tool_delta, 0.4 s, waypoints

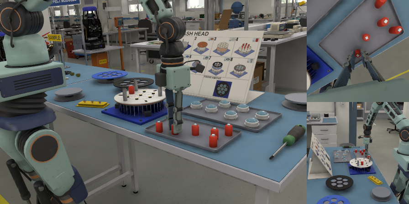R 45 337 840, 0 100 0, 44 0 -90, 20. Base. Camera 371, -2 30 95, 100 6 0

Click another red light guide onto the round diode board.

R514385395500500530480
